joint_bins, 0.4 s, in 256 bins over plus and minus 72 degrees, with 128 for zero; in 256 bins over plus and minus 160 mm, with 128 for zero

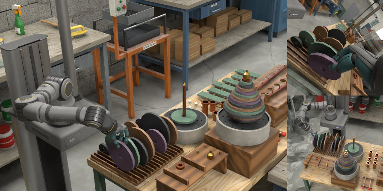R joints 69 82 97 89 -44 82 -69, 469 -31 153, -1 6 -100, 0 100 6, 5, tips 13 27 104, 18 45 106, 3 45 106. Torso joints 579. Base. Camera 1501 -949 1089, -62 63 -47, 73 68 -4

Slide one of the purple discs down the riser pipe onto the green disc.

119 112 141 111 137 145 134 0 128 128 128 128 128 128 128 128 128 129 128 128 128
